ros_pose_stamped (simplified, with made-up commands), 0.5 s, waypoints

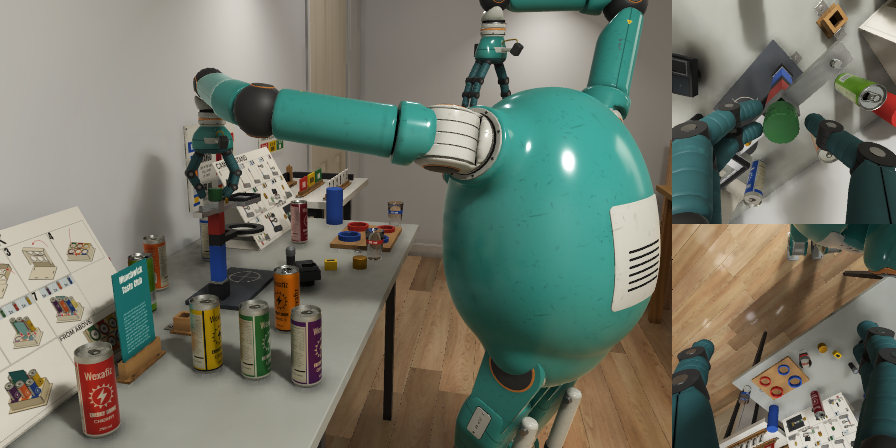R 243 -183 462, 0 0 -100, 0 100 0, 126, tips 0 -75 146, 12 74 147, -12 74 147. L 549 401 267, -1 3 -100, 22 97 2, 38, tips 0 28 145, 12 -27 146, -12 -27 146. Base. Camera -602 1010 523, 74 -62 -25, -64 -77 0
right_pose: {position: {x: 0.2429, y: -0.1830, z: 0.4615}, orientation: {x: 0.000, y: 1.000, z: -0.001, w: 0.002}}
right_gripper: {position: 0.1261}
right_thumb: {thumb_x: 0.0000, thumb_y: -0.0749, thumb_z: 0.1456}
right_index: {index_x: 0.0115, index_y: 0.0736, index_z: 0.1467}
right_middle: {middle_x: -0.0115, middle_y: 0.0736, middle_z: 0.1467}
left_pose: {position: {x: 0.5491, y: 0.4010, z: 0.2670}, orientation: {x: -0.112, y: -0.994, z: -0.013, w: 0.005}}
left_gripper: {position: 0.0379}
left_thumb: {thumb_x: 0.0000, thumb_y: 0.0279, thumb_z: 0.1453}
left_index: {index_x: 0.0115, index_y: -0.0270, index_z: 0.1460}
left_middle: {middle_x: -0.0115, middle_y: -0.0271, middle_z: 0.1465}
base: {forward: 0.0000, left: 0.0000, turn_left: 0.000}

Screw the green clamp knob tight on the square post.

right_pose: {position: {x: 0.2430, y: -0.1830, z: 0.4615}, orientation: {x: 0.000, y: 1.000, z: -0.001, w: 0.002}}
left_pose: {position: {x: 0.5487, y: 0.3988, z: 0.2670}, orientation: {x: 0.445, y: -0.895, z: -0.011, w: -0.003}}
left_gripper: {position: 0.0284}
left_thumb: {thumb_x: 0.0000, thumb_y: 0.0229, thumb_z: 0.1453}
left_index: {index_x: 0.0115, index_y: -0.0230, index_z: 0.1461}
left_middle: {middle_x: -0.0115, middle_y: -0.0222, middle_z: 0.1465}
